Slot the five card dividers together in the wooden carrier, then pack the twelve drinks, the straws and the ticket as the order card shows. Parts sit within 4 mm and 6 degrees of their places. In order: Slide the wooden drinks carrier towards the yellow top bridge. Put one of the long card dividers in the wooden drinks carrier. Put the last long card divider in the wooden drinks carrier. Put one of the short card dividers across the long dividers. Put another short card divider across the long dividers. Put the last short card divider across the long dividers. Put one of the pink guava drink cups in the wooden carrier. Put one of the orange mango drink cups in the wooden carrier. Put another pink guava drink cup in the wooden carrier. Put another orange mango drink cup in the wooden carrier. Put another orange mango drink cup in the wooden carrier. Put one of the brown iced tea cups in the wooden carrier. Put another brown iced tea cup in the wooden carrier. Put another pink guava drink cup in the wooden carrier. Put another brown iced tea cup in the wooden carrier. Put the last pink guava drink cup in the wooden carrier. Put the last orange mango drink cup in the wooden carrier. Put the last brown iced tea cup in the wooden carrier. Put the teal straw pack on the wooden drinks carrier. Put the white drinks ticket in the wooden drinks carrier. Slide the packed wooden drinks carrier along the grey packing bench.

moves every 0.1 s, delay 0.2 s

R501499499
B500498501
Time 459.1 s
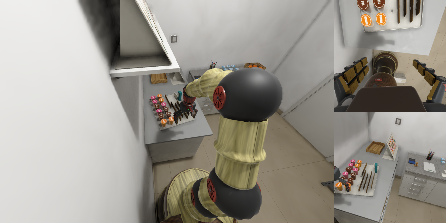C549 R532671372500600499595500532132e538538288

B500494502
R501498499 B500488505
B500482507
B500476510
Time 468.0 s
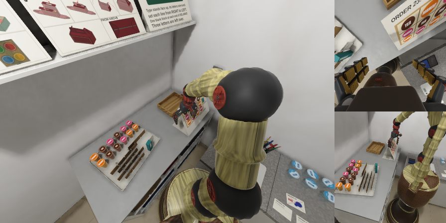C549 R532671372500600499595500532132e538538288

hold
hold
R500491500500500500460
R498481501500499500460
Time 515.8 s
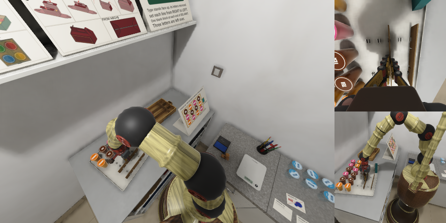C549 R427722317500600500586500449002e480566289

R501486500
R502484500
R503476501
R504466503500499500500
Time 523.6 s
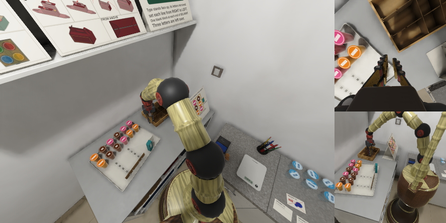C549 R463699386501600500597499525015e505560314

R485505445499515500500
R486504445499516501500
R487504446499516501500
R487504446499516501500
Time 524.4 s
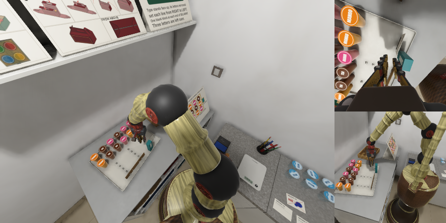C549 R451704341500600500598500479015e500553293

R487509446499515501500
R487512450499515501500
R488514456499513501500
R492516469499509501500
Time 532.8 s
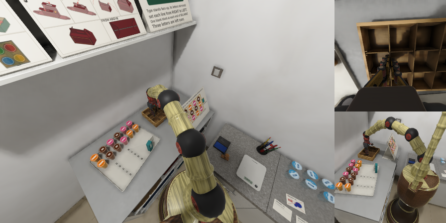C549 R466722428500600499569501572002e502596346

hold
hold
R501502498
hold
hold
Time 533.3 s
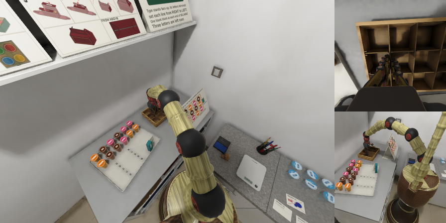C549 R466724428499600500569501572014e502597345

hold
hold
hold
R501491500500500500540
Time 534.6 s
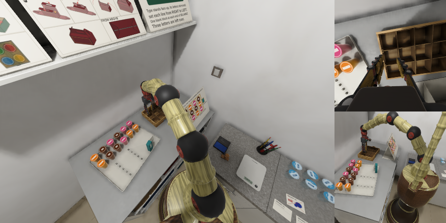C549 R456701422499600500579500561047e499583337

R457504473500518500500
R457506473499518501500
R457508473499519501500
R458510473500518501500
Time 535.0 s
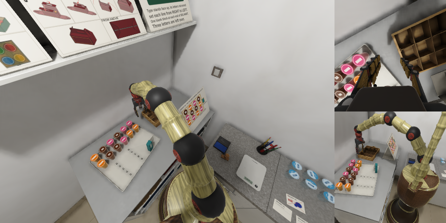C549 R436701410500600500593500536065e488584330

R460510475500517500500
R464509478500515500500
R475510483500511501500
R485508490500507501500
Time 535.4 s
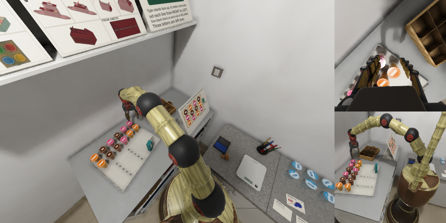C549 R419705400501600500599499511065e479589327

R495504495
R499500498
R501498499500500501500
hold
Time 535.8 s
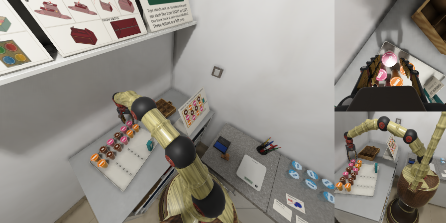C549 R413709396501600500600499503065e477591326

hold
hold
hold
R503497500
hold
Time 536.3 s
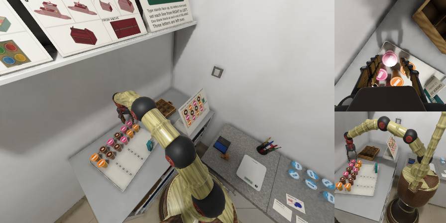C549 R413709396500600500600500502065e477591326

hold
hold
R500505498
R499511497
R499517497
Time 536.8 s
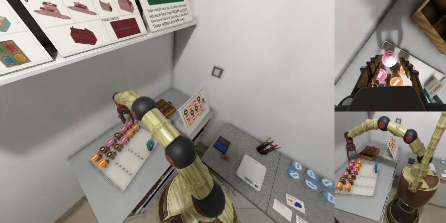C549 R413709396500600500600500502065e477591326

R500516499
R502510499
hold
hold
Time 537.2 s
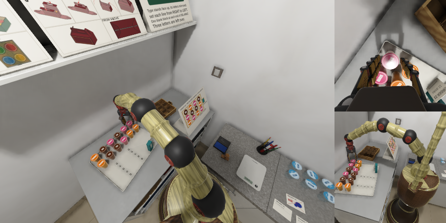C549 R412715395500600500600500502065e475594327

R501498499500500500478
hold
hold
hold
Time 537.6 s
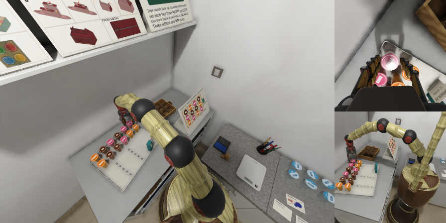C549 R412716396500600500600500502065e475595327

R502497499
hold
hold
hold
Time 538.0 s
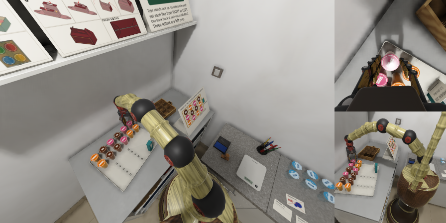C549 R412716396500600500600500503057e475595327

hold
hold
hold
hold
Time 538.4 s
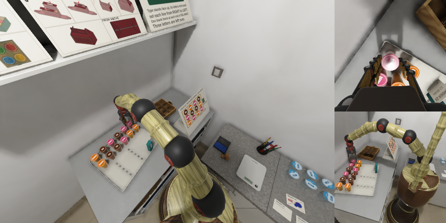C549 R412716396500600500600500503052e475595327

R501489499
R502479499
R504462499
R509452499
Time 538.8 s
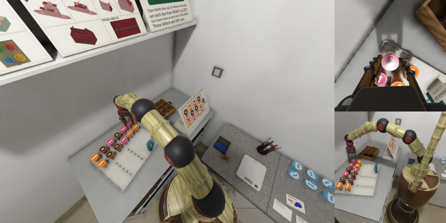C549 R412714395500600500600500503052e476594327

R518446500
R529449501500500500500
R541459502
R550470502
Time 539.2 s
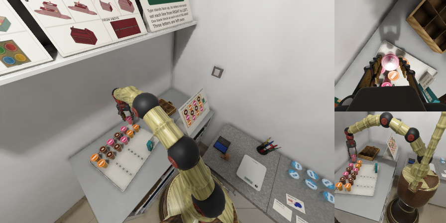C549 R417696396500600500600500503052e480583324

R557483502
R559492503
R559498505
R559501508
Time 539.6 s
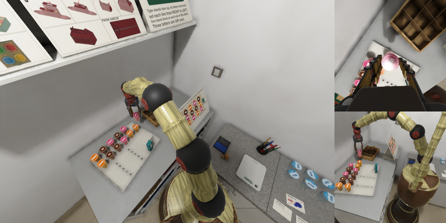C549 R437686397499600500600501503052e492570320

R558503512
R557503516
R555502522
R553502527500500499500
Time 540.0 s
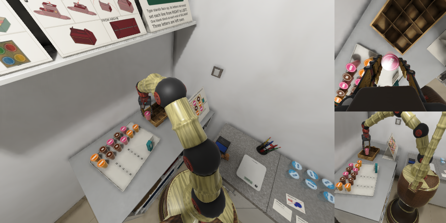C549 R460687402499600500600501503052e504564321

R550502532
R546503536500500499500
R543502540
R540502543
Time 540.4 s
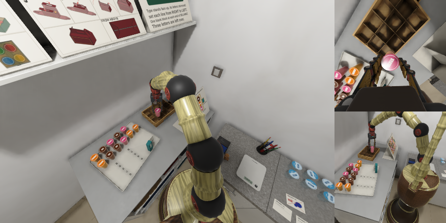C549 R481689413500600499600500503052e513566326

R538502545501500499500
R537504544
R535505542
R532505539
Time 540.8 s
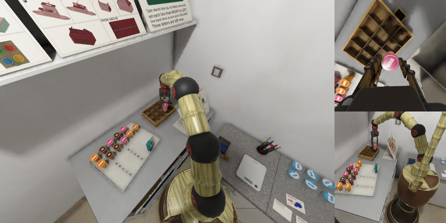C549 R496691431501600498600499503052e519574337

R524506529
R515507518
R507504507
hold
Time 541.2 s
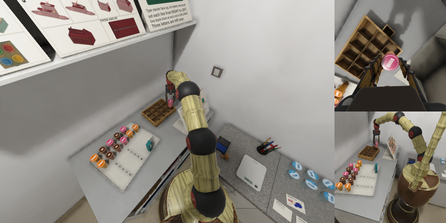C549 R508694445500600499600500503052e524586347

hold
hold
hold
hold
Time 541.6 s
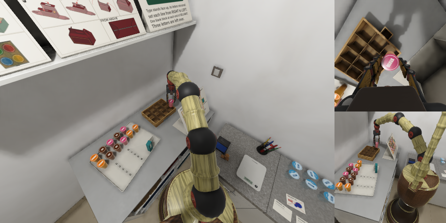C549 R509695447501600500600499503052e525588349

R499498499
R499498498
R499498498
hold
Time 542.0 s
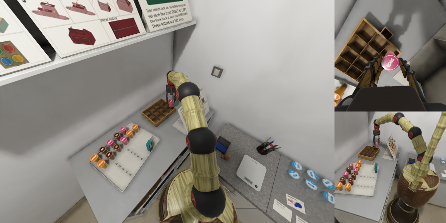C549 R509695447501600499600499503052e525588349

hold
hold
R500505498
R500513498499500500500
R500523498
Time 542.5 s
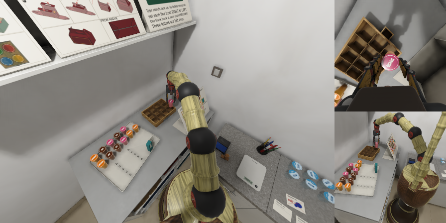C549 R508695447501600499600499503052e525588349

R500527499
R500531499
R500530499
R500524498
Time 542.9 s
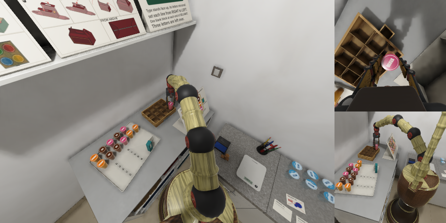C549 R508705447501600498600499503052e524593351

R500515499501500500513
R500506498
hold
hold
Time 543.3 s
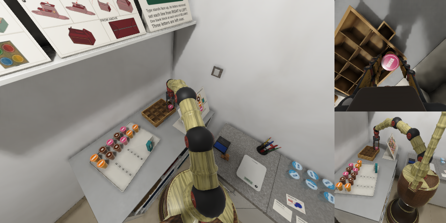C549 R508715447501600499600499503052e524599353

R501501498499500500500
hold
hold
R500497499
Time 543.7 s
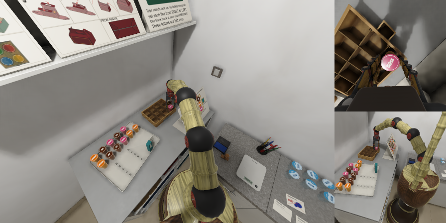C549 R508716447501600498600499503065e524599354

hold
hold
hold
R500490498
R499480497
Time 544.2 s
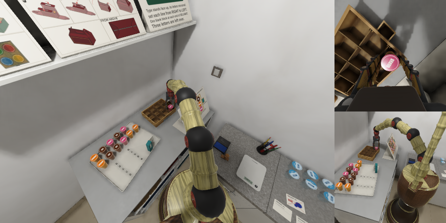C549 R508716447501600498600499503065e524599354

R493467493
R485463486
R471472477
R460489469500500500500
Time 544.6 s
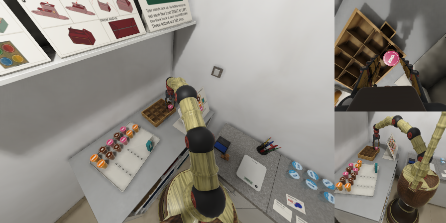C549 R505705444501600499600499503065e522591349

R454500464
R454501465
R455500465
R456500464
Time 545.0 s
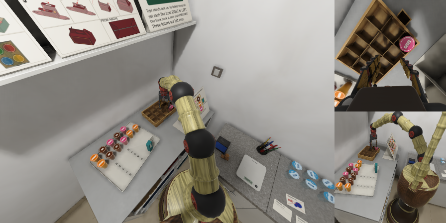C549 R488703432501600499600499503065e515583342

R456500464500500501500
R456501464
R456501465
R456501465
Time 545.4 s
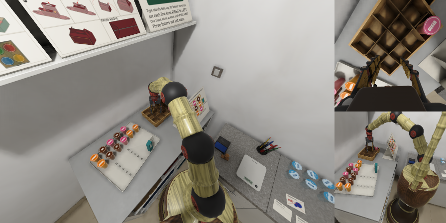C549 R472703419501600500600499502065e508579336

R456501465
R456501464500500501500
R456502464
R456501465
